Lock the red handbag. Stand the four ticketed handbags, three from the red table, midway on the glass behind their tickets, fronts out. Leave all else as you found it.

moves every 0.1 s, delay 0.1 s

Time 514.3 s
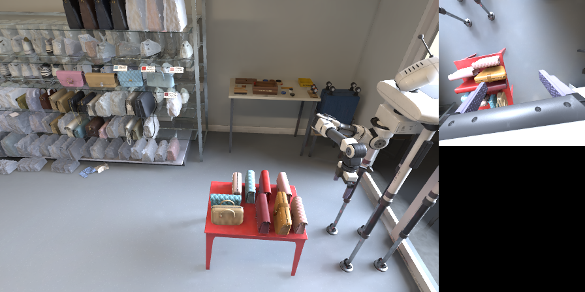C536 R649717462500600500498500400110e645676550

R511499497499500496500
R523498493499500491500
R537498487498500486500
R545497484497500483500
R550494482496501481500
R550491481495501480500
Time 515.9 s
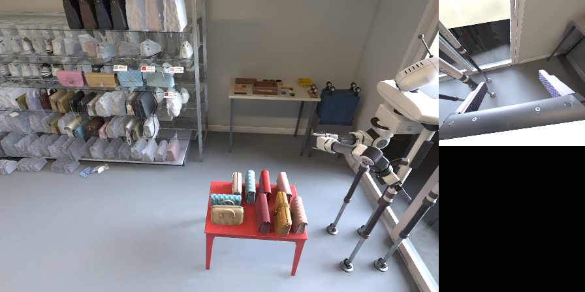C536 R706694438574562473480482404110e643698532

R523462486495505480500
R521460488495505481500
R518459489495505480500e502510492
R515458490495505480500e502508492
R511458490496505480500
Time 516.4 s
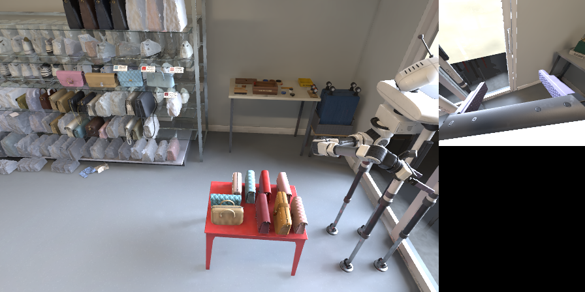C536 R716674432587531462466483408110e644703527

R508457491497505480500
R505455493497505480500
R503457494497504480500
R499457495497504480500
R496458496498504480500
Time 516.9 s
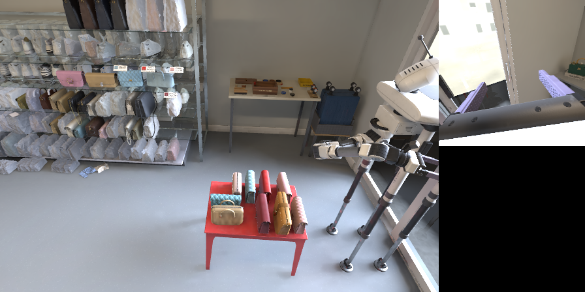C536 R719652428589499454454492411110e645708523

R493458497498505480500
R490459498499504480500
R487460499499504480500
R484461499499504480500
R481462500499504480500
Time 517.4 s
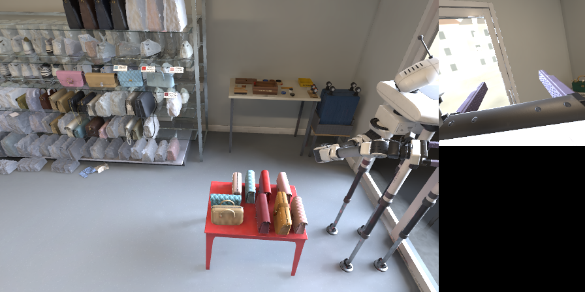C536 R715631427580468448448507415110e646710520

R479464501500504480500
R476466502500503480500
R474468503500503479500
R472471502500503479500
R471472503500503480500
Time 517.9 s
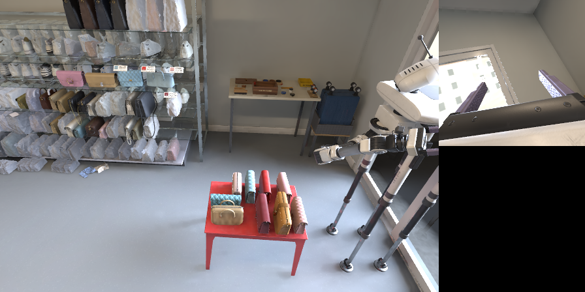C536 R703614428561443444449526418110e647712520

R469475504501503480500
R466477505501503480500
R465480505501502480500
R463482505501502480500
R462486505501502479500
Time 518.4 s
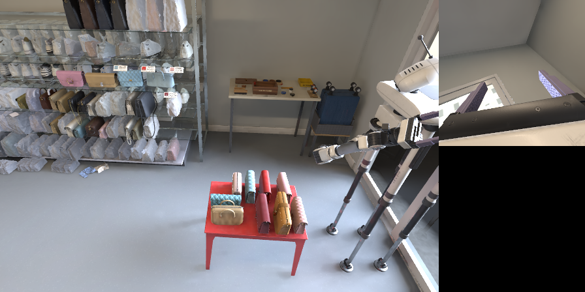C536 R687602430536427441458543420110e646712521

R462488506502502479500
R461491506502501480500
R460493507502501480500
R459497507502502480500
R460500507502502480500
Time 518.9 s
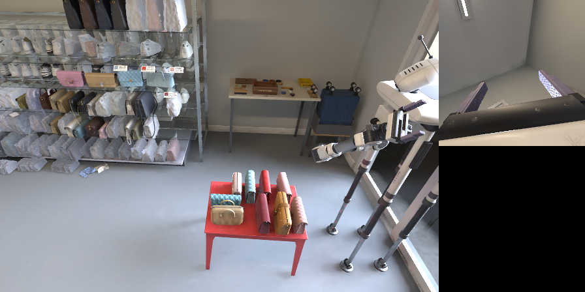C536 R667597433507421439474558423110e645712525

R460502507503501480500
R460505507503500480500
R461508507503501480500
R461511507503501479500
R462514508503500480500
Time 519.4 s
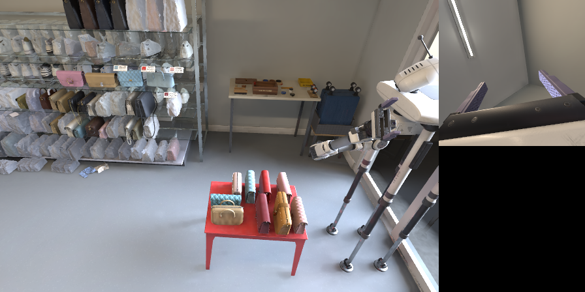C536 R647599437479427435496567426110e644712531

R463516509503500480500
R464519509503500480500
R465521508503500480500
R466524508504500480500
R468526509504500480500
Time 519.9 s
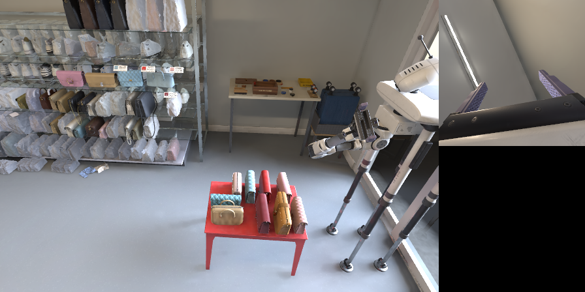C536 R629608441457442431520568429110e643714536

R470528510504499480500
R472531509504499480500
R473533510504499480500
R476534510504499480500
R478535511504499480500
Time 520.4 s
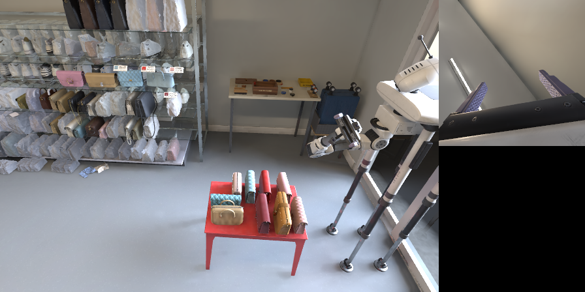C536 R614623446442464427544561435110e643717542

R480537511505498480500
R482539512505498480500
R484540513505498480500e502507515
R488541513505498480500
R490542514505498481500
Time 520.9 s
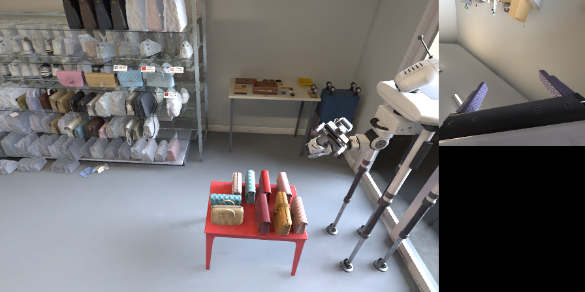C536 R605643452436492423566547441110e644722549

R492543514506498481500
R493543515506497481500
R497543516506497480500
R499544517506497480500
R502544518506497481500
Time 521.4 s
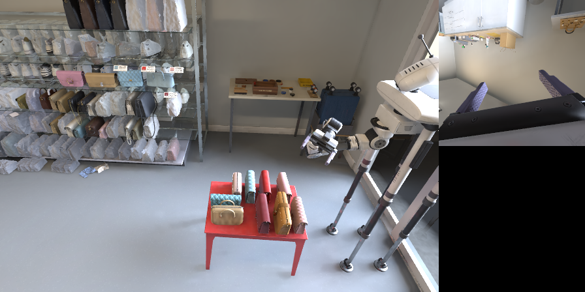C536 R602664459442520421581527448110e646729554

R504544519506497481500e506514514
R507543520506497481500e506512515
R508539519506496482500
R507532515505497486500
R504522510504498491500
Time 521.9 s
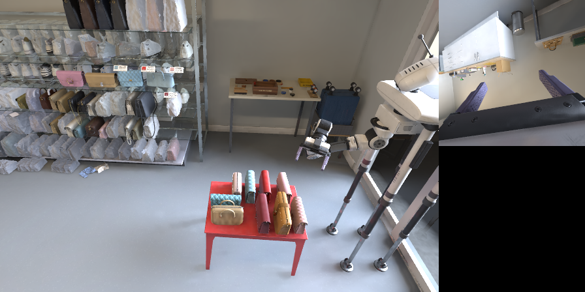C536 R604685469457544421589504454110e649736560

R503512505502499495500
hold
hold
hold
hold
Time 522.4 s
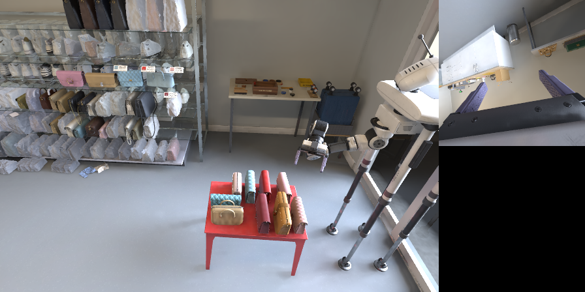C536 R605690471461548421589500455110e650737561

hold
B501498499
B504493497
B507488495
B510482494
B513477492
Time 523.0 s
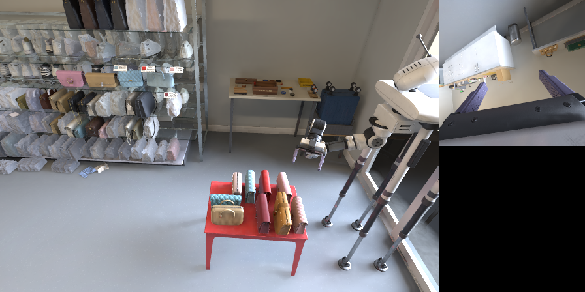C536 R602690477460548422589500454110e648737567

B515473490
B517469488
B519465487
B522461486
B523459485
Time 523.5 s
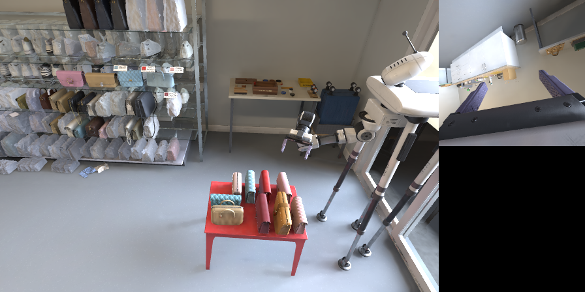C536 R591690501457548424587500451110e640737589

B524457484
B525455483
B526453483
B526453483
B526453483
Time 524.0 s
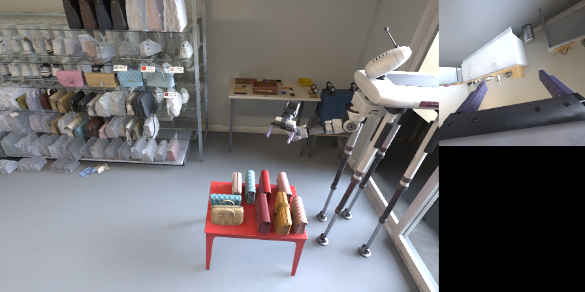C536 R577690536452548426584500446110e631737621

B525454483
B524455483
B523457484
B523459485
B521462486
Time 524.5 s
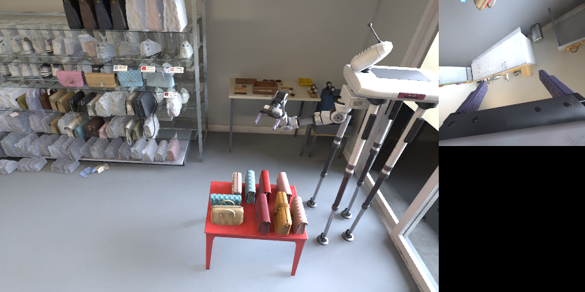C536 R565690572448548429581500441110e624737653

B519466487
B517470489
B515474490
B512479492
B509484494
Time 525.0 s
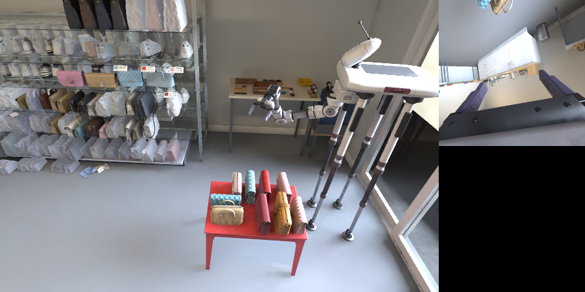C536 R558690595446548431578500438110e621737675

B506489496
B503494498
hold
hold
hold
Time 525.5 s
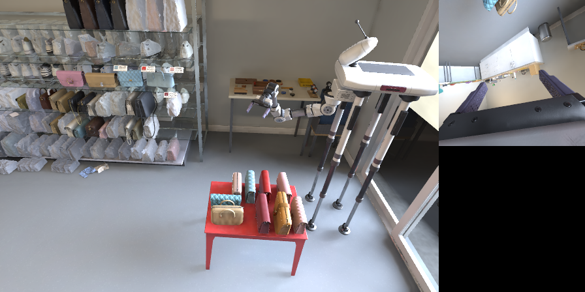C536 R557690600445548432578500437110e620737679

hold
hold
hold
R500502500500500500484
R502511502500499500500
R504523504500497500500
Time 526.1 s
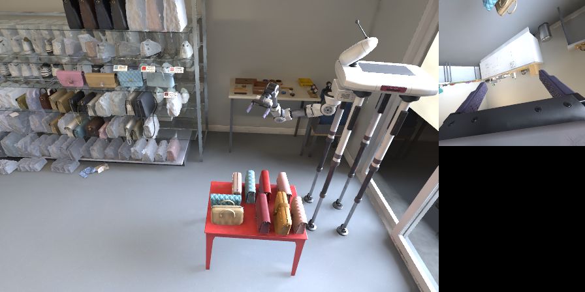C536 R557690600445548432578500437110e621738679

R506537507501495500500
R507547510501494500500
R509553511501494500500
R510554511500493500500
R510554511500493500500
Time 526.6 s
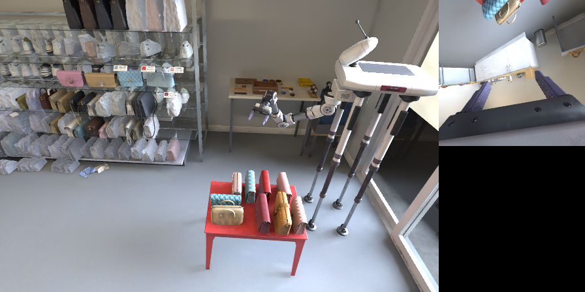C536 R561711604451549428583501444094e634757680

R510554511501493500500
R511554511501493500500
R512554511500493501500
R512554512500493501500e539529493
R512554512500493500500
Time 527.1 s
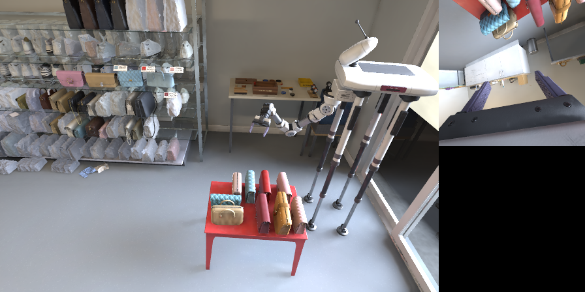C536 R566739610459548422589502455094e653774677

R513553512500493500500
R513554511500493500500
R513553512500493501500
R514553513500493501500
R514553513499493501500
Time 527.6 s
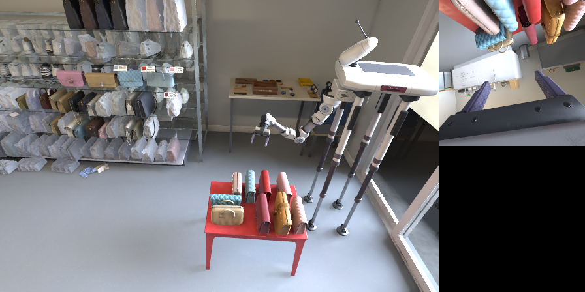C536 R572766616468547418594504465094e670785669

R514553512499493501500
R515552511498493501500
R516552512498493501500
R516552513498493501500
R516551512498493501500
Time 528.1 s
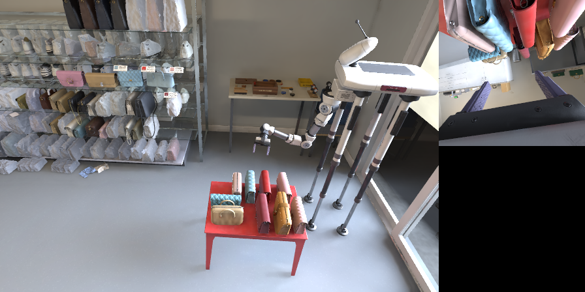C536 R580792622477544413597505477094e681789661

R517551512497493501500
R518550512496492501500
R518548512495493501500
R517544511495493502500
R514535508496495501500
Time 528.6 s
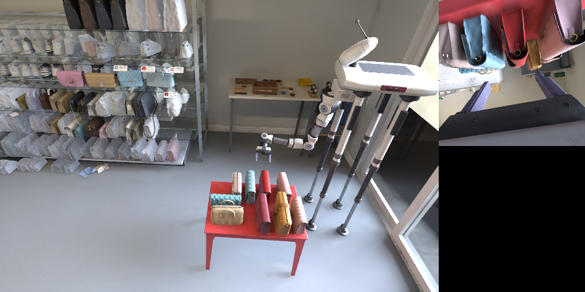C536 R589818628487537408599506488094e683790659

R510524506498496501500
R505512504499498500500
hold
hold
hold
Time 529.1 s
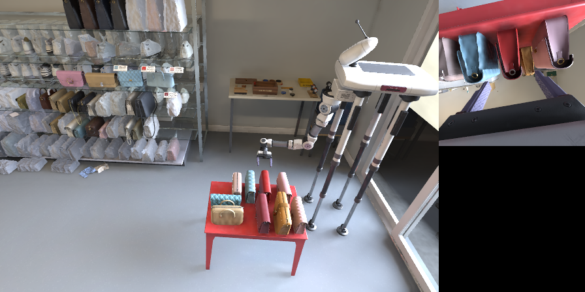C536 R592826630491534406600507493094e682789660

hold
R499503488
R497507476
R496510466500501500500
R496510465
R497509466
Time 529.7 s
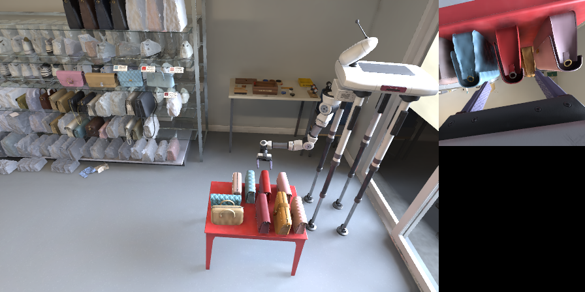C536 R591829620491534406599507493094e683790657

R497508470501501500500
R497507473
R498507474
R498507475
R498507476
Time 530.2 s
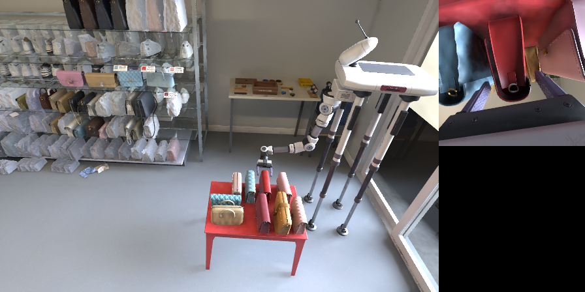C536 R589833606490535407599507492094e682790655

R499507477
R499505480
R499503488
hold
hold
